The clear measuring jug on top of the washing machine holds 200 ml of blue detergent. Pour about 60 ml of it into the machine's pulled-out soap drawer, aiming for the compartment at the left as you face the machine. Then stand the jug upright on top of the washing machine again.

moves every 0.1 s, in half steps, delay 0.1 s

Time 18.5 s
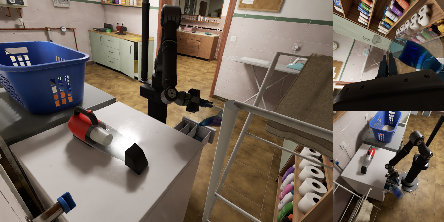C531 R568597437596522515494572431005

hold
hold
hold
hold
hold
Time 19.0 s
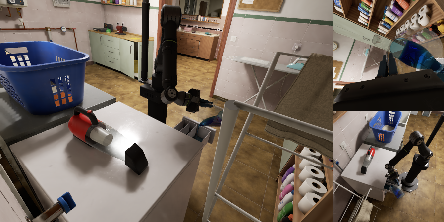C531 R568597437596522515494572431005

R502498499
R504496502498500504500
R511492505495500511500
R514486507491500518500
R520482508487500523500
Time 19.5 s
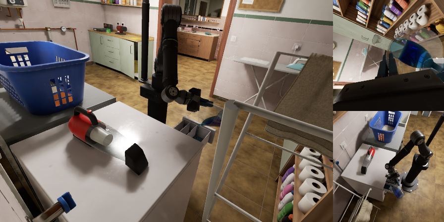C531 R569597437595526515492571430005

R520476508485500527500
R512474504486502529500
R497476492489504527500
R475476478490506524500
R455478463490510521500
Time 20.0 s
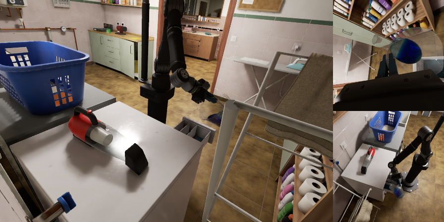C531 R572592438586551510474558423005

R440480454490512524500
R439484450491512526500
R439486450489512527500
R443490452489512530500
R445492455490512531500
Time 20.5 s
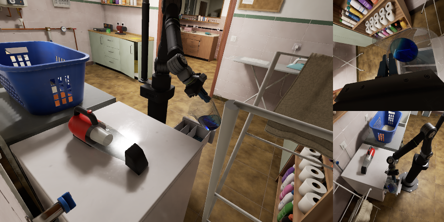C531 R558587426572570497454543422005

R445498451491512533500
R445504451493512532500
R445508451493512532500
R442514450492512534500
R442518450494512533500
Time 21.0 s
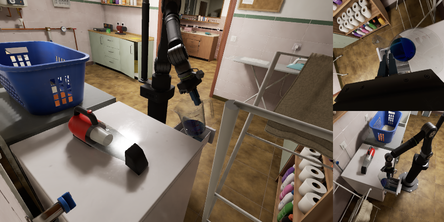C531 R543587414547587485436522426005

R445522451495512532500
R446524452494510531500
R456528460494508526500
R463532470496508522500
R479534483499504513500
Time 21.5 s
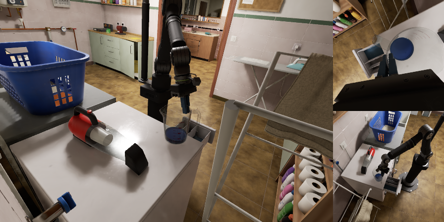C531 R529593402520595477426499432005

R489528491500502507500
R495520496
R499512498
R500508500498500501500
hold
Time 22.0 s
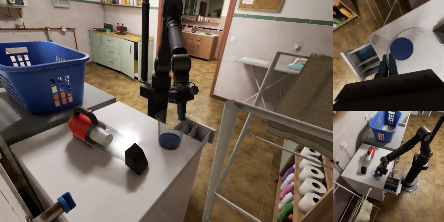C531 R526600399513596476425494434005

hold
hold
R500502500501500502533
hold
hold
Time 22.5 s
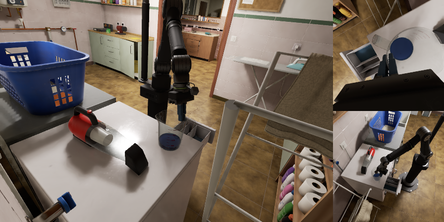C531 R526600399512596476425493434005

hold
hold
hold
hold
R501498502
